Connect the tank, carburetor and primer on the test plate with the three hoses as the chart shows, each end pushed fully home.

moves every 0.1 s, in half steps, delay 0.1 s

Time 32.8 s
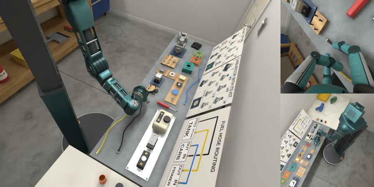C550 R522706417523578559472563428035t500529606i521512653m479512653e460646412

R501504502
R503510507
R506518512
R507520516
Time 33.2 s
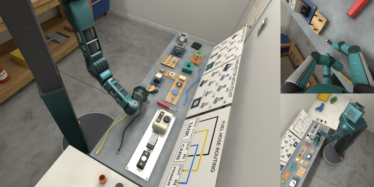C550 R522707418523578559472563428034t500529606i521512653m479512653e460646412

R505518514
R504514509500502500500
R503508505
hold
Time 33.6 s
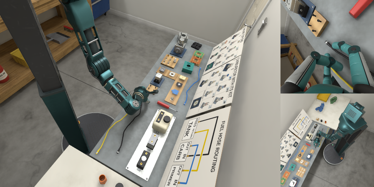C550 R523711420523578559471563428034t500529606i521512653m479512653e461646412

hold
R500500500
hold
R503504507
R503508513
R506512518
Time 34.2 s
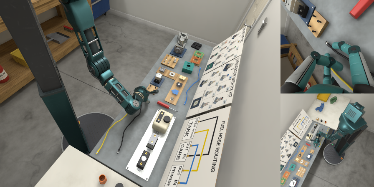C550 R524711421523578559471563428035t500529606i521512653m479512653e461646412

R506516520
R505520515
R502520509
R501514502
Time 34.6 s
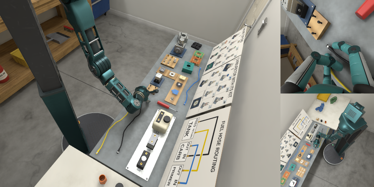C550 R525715425523577559471563428034t500529606i520511652m480512652e462645412

R500512502
R498512501i504502502m496502502
Ri506503503m494504503
Ri508505504m491505504
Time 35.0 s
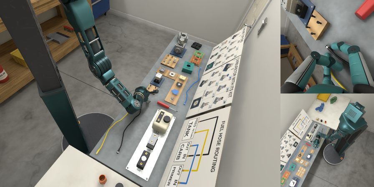C550 R525715424524577559472564428031t500529606i518510651m482510651e464645411

Ri510506504m490506504
Ri511506504m489507504
R500510502
hold
R500508502
hold
R498506501
hold
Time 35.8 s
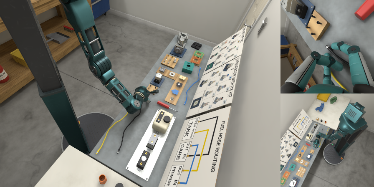C550 R525715424524577559471563428031t500529606i519511652m481511651e463645412

hold
hold
Ri489494498m510494498
Ri488493497m512493497
Rm511494497
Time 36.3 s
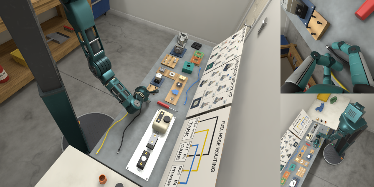C550 R525715424524577559471563428033t500529606i519511652m480511652e463645412

R501502502
Ri497498499m503498499
Ri495498499m505497499
Ri494497499m506497499
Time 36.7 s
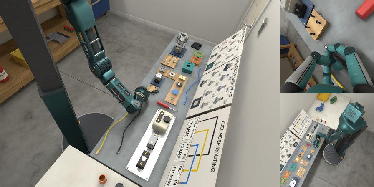C550 R525716425523578559471563428018t500529606i510506650m490506650e463645412

Rt500500498i493496498m507496498
Rm506497498
Ri493497498m506497498
hold
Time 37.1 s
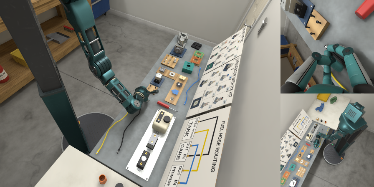C550 R525716425523578559471563428016t500529605i508505651m491505651e463645412

hold
Rt500500501i488493492m514492491
Ri487493491m515492490
Rt500500502
hold
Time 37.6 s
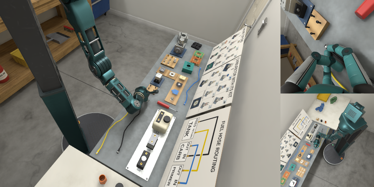C550 R525716425523578559471563428015t500529605i507504652m492505651e463645412

hold
Rt500500498
hold
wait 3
R500490500
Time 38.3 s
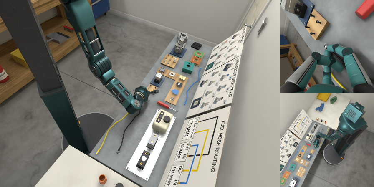C550 R525716425523578559471563428015t500529604i507504651m492505651e463645412

R500478500
R500462500
R500452500
R500454502
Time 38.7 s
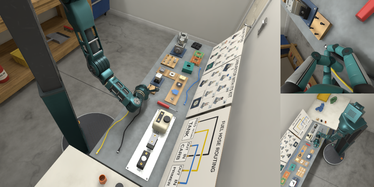C550 R525710425523578558471563428015t500529604i507504651m492505651e461646414

R500466502
R500484502500498500500
hold
hold
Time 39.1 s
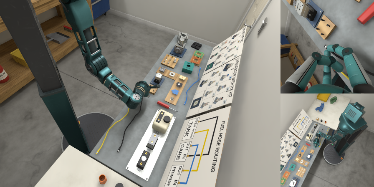C550 R525705425523578558471563428015t500529604i507504651m492505651e458647416

hold
R500494500496498499500
R500488500488496497500
R500478498479492495500
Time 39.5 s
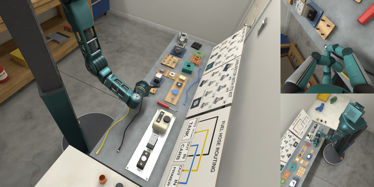C550 R525704425522579557472561426015t500529604i507504651m492505651e458647416

R502470499469488493500
R506460493457482492500
R507454487449478490500
R511448478445476487500
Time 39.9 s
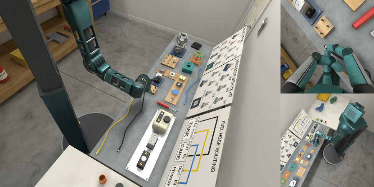C550 R526698423522590538483542411015t500529604i507504651m492505651e454648420

R515448471444474485500
R517452463442474484500
R518456459442474482500
R519462455443476481500
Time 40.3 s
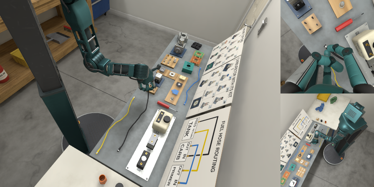C550 R529688416529596504503504400015t500529604i507504651m492505651e454648422

R519468453441474480500
R520476451442472484500
R522480448443470489500
R525488444444468493500
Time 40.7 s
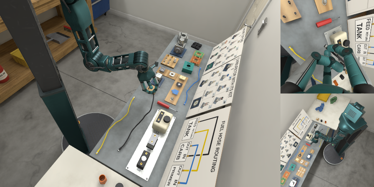C550 R533681405543587474520463409015t500529604i507504651m492505651e454649424

R526496442446466496500
R525508446446466496500
R523514452447468492500
R519522463451474491500
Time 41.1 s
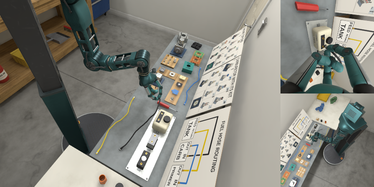C550 R539681393555570455536431437015t500529604i507504651m492505651e454649425

R515524471457478492500
R513524480466484494500
R509522488478488497500
R508516494488494497500
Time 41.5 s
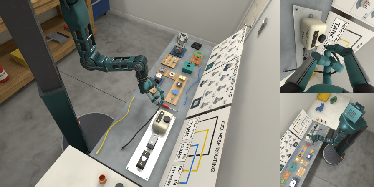C550 R543685387565554446539416464015t500529604i507504651m492505651e449649427

R503510495
hold
R500502498
R500502500
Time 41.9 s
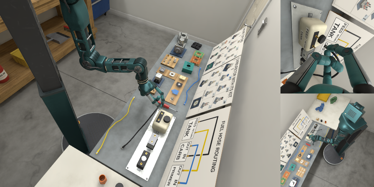C550 R543686386567551446539414467015t500529604i507504651m492505651e448649427

hold
hold
hold
hold
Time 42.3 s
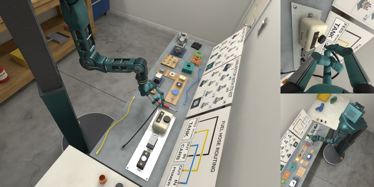C550 R543687386566551446539414467015t500529604i507504651m492505651e448649427

hold
hold
hold
R502502499
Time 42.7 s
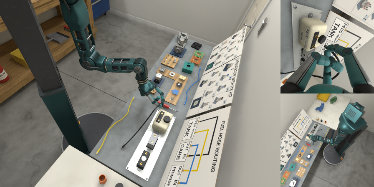C550 R543687386566551446539414467015t500529604i507504651m492505651e448649427

R502508499500500502500
R505514495
R508518494498498501500
R508522494
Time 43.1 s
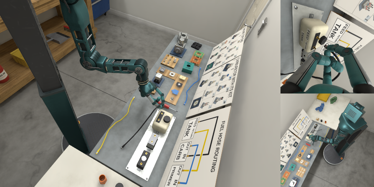C550 R544689385566552446540414467015t500529604i507504651m492505651e449649427

R507522496
R505516495
R503510497
R502506499
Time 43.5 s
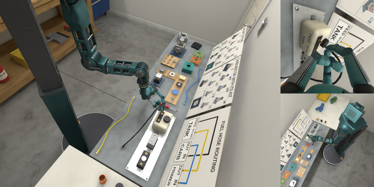C550 R546692384566551446540414468015t500529604i507504651m492505651e450649426

hold
hold
hold
hold
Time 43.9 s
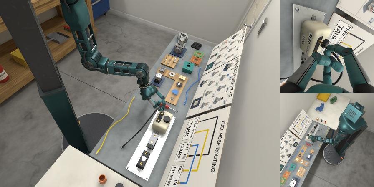C550 R546693384566551446540414468015t500529604i507504651m492505651e451649426

hold
R498502500
R498506501498500500500
R498512501
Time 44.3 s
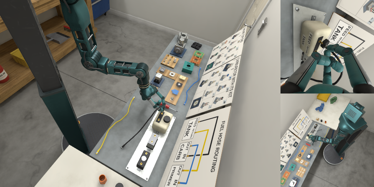C550 R546693384566551446540414468015t500529604i507504651m492505651e450649426

R500514502
R500514500
R500514500
R498512500
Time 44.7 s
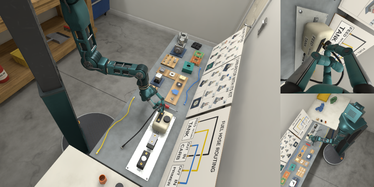C550 R546696384567551445540414469015t500529604i507504651m492505651e450649426

R498510500500500500500
R498510500
hold
hold
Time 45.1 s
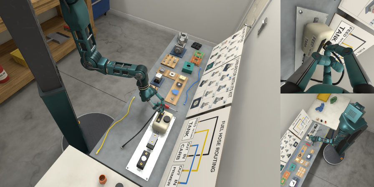C550 R546696384567549445539413470015t500529604i507504651m492505651e450649426

hold
hold
hold
R498510501
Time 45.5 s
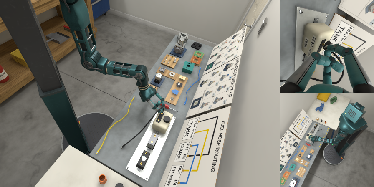C550 R546696384567549445539413470015t500529604i507504651m492505651e450649426

R498512501
R498516500
R500518500
R498522500
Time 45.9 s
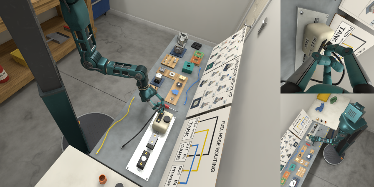C550 R546697384567549445539413470015t500529604i508504651m492505651e450649426

R498526501
R498530501
R498534501
R498530500
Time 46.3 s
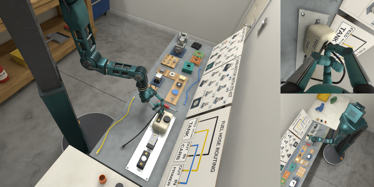C550 R546699384568548445538413470015t500529604i508504651m491505651e450649426

R498526500t500500502
R498520500
R498516500
R498514500
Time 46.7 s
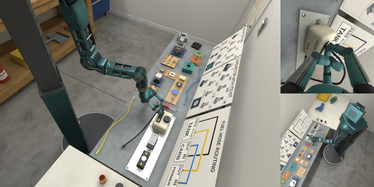C550 R546699384568548444538412470015t500529606i508504651m491505651e450649426

Rt500500498
hold
hold
R498512500
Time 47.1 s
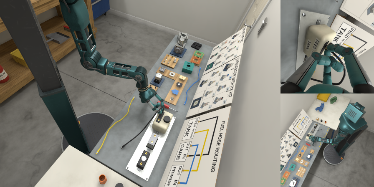C550 R546699384568549445538413470015t500529604i508504651m491505651e450649426

R498508500
R498504500
R498498500
R498496500
R500494500
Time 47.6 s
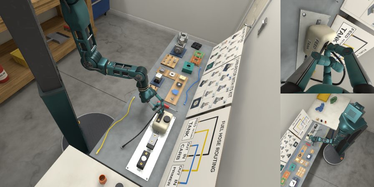C550 R546699384567550445540413469015t500529604i508504651m492505651e450649426

hold
hold
hold
Rt500499499i508505499m492505499
hold
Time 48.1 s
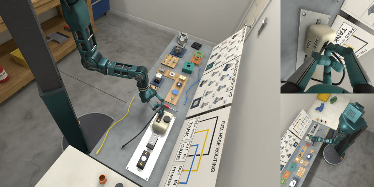C550 R546699384566551445540414469015t500529604i508504651m492505651e450649426

Rt500500501
R498500501i509505500m491505500
Ri506504502m494504502
Rt500500502i504502502m496502502
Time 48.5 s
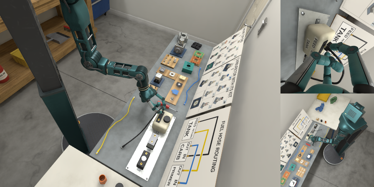C550 R546698384567550445540414469027t500529605i516509650m484509650e450649426

Rm499500502
Rt500500501i499500501
Rm501499501
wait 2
R495500505
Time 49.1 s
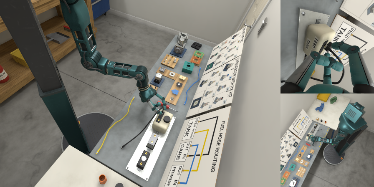C550 R546698384567550445540414469032t500529606i519511652m481511653e450649426

R486496509
R472490516
R458484521
R440474521497496505500
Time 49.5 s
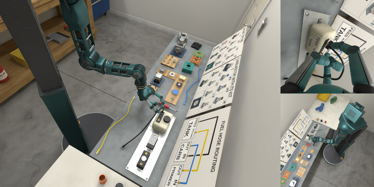C550 R542697387567551445540414469032t500529606i519511652m481511653e447649427

R427464514491490510500
R416456499485484519500
R412450480481478528500
R415448460479472536500
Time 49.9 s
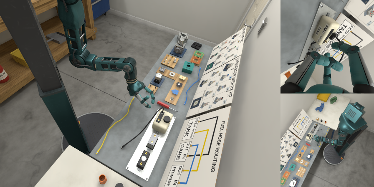C550 R526689388566553447551416479032t500529606i519511652m481511653e434649430

R421452445479468544500
R428458428482468549500
R437464418488468553500
R446476407492470553500
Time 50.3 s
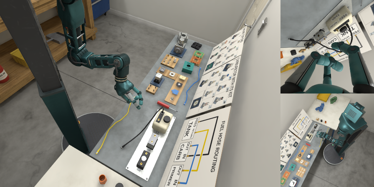C550 R510680377559567454576435503032t500529606i519511652m481511653e432649433

R454488399494470554500
R463504393499472557500
R473518395505474559500
R483536404515480559500
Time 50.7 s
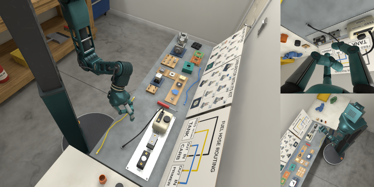C550 R501679357539585464592467522032t500529606i519511652m481511653e446649425

R491550416521484560500
R497556434524486557500
R501556453525486551500
R501550471523488540500
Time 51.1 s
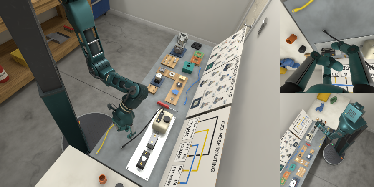C550 R498690342506598481595500532032t500529606i519511652m481511653e463644407

R499542485520492529500
R499528496512496517500
R499516498506498510500
R500508500
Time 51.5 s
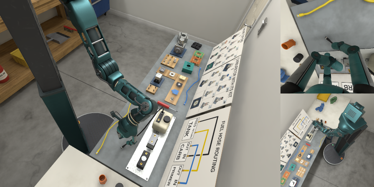C550 R497697340488599493592514537032t500529606i519511652m481511653e473637397

hold
R500500500
hold
hold
R498506500498502500500
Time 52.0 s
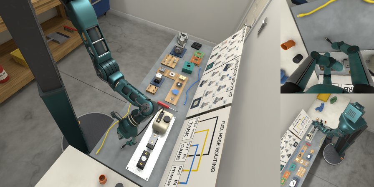C550 R497698340487599494591515538032t500529606i519511652m481511653e474636396

R496514501495502497500
R492526500489504495500
R488536499485506492500
R485546501481506492500
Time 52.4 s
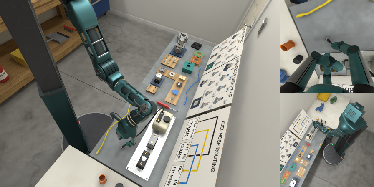C550 R496701339489599490592514536032t500529606i519511652m481511653e473638398

R487548501481506492500
R494544501485506492500
R498536500489504495500
R504524499
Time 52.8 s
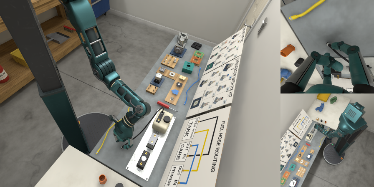C550 R494710339493598479595513530032t500529606i519511652m481511653e469641402

R506516499496500499500
R506508499
R504506501
hold
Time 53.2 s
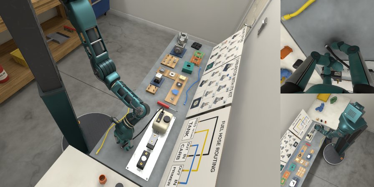C550 R495714339494597476595513529032t500529606i519511652m481511653e470640402

hold
hold
Ri489494497m512493497
Ri485491493m516491492
